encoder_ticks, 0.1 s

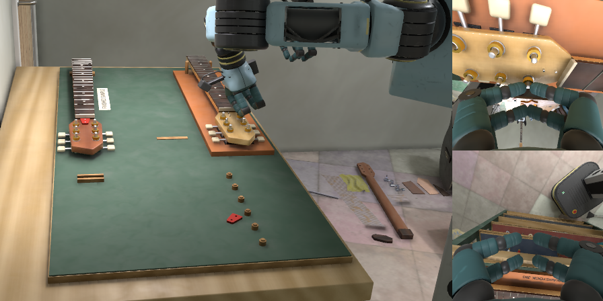R joints 113 55 -122 104 -81 74 83, 473 -265 103, 0 0 -100, -78 63 0, 13, tips 19 -15 109, 19 15 109, -19 14 109, -19 -14 109. L joints 90 37 -104 97 -70 70 13, 428 78 60, -23 -28 -93, 76 -65 0, 3, tips 19 10 108, 19 -9 109, -19 -6 108, -19 6 107. Torso joints 721. Base. Camera -195 1331 574, 44 -81 -40, -86 -50 7
3330,2674,654,3228,1130,2889,2987,13,19,-15,109,19,15,109,-19,14,109,-19,-14,109,3069,2473,863,3149,1247,2839,2195,3,19,10,108,19,-9,109,-19,-6,108,-19,6,107,721,0,0,2048

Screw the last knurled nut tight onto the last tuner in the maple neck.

3324,2673,652,3227,1127,2883,2986,13,19,-15,110,19,14,109,-19,14,109,-19,-14,109,3056,2380,868,3049,1251,2998,1780,0,19,5,105,19,-1,103,-19,0,104,-19,0,104,725,0,0,2048
